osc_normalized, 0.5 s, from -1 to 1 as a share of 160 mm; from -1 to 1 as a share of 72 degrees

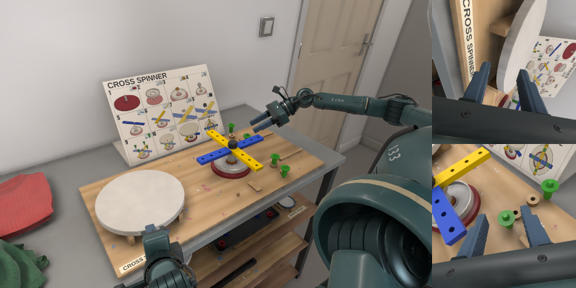R 634 -130 96, 42 74 -53, 87 -50 0, 46. L 402 401 68, 88 -21 -44, 42 -10 90, 38. Base. Camera 2 531 588, 67 -51 -54, -59 -81 3

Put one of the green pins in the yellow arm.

[0.031, 0.067, -0.120, 0.000, 0.000, 0.000, 0.17, 0.003, -0.002, -0.003, 0.000, 0.000, 0.000, 0.30, 0.000, 0.000, 0.000]
